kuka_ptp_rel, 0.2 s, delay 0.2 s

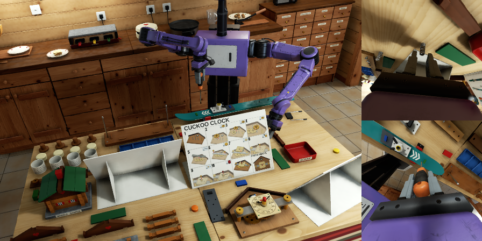R joints 126 38 78 118 87 105 -25, 365 -84 289, 0 0 -100, 93 -38 0, 33. L joints 103 65 52 101 -73 -40 0, 546 286 47, 38 -32 -87, 65 76 -1, 26. Torso joints 740. Base. Camera 1873 190 1078, -79 -21 -57, -22 97 -6

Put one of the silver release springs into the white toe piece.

R: PTP_REL {A1 -0.01, A2 -0.03, A3 -0.01, A4 -0.05, A5 0.00, A6 0.00, A7 -0.02}
R: GRIP(0.4)
L: PTP_REL {A1 -0.05, A2 -0.02, A3 0.02, A4 -0.06, A5 0.01, A6 0.08, A7 -0.08}
